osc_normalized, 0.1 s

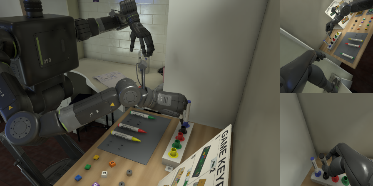R 621 59 156, 9 76 -65, 98 3 18, 4, tips 13 33 124, 16 59 125, 6 45 63, -10 43 56, -22 42 51. L 337 274 266, 0 -1 -100, -91 42 0, 96, tips 15 12 123, 21 -106 124, 4 -106 125, -13 -107 122, -28 -104 102. Base. Camera 778 -550 513, -42 79 -45, 88 47 1

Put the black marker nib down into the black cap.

[0.022, 0.014, -0.010, 0.063, 0.066, -0.055, 1.00, 0.000, 0.000, 0.000, 0.000, 0.000, 0.000, 0.000, 0.000, 0.000, 0.000, 0.000, 0.000, 0.000, 0.000, 0.000, 0.000, 0.000, 0.000, 0.000, 0.000, 0.000, -1.00, 0.000, 0.000, 0.000, 0.000, 0.000, 0.000, 0.000, 0.000, 0.000, 0.000, 0.000, 0.000, 0.000, 0.000, 0.000, 0.000, 0.000, 0.000]
